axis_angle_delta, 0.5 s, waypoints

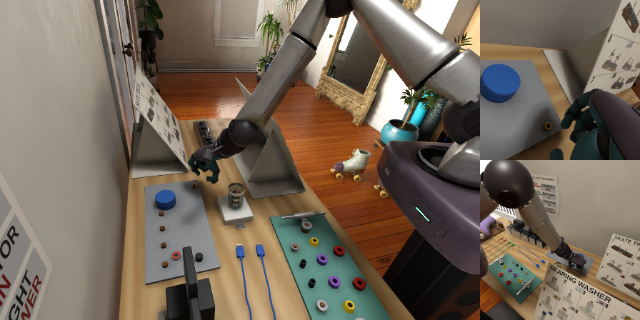R 548 -249 64, 2 -2 -100, 80 -60 3, 15, tips 17 26 107, 17 68 108, 6 44 74, -10 40 66, -21 40 59. Base. Camera 497 379 562, -7 -83 -56, -100 3 8

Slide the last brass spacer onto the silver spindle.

position: 3.2 -2.3 -4.3; rotation: -0.01 -0.06 -1.00 7.8; thumb: 0.0 -0.2 0.1; index: 0.0 0.0 0.0; middle: 0.0 0.0 0.0; ring: 0.0 0.0 0.0; little: -0.1 0.0 -0.1
base: -0.1 0.0 0.0
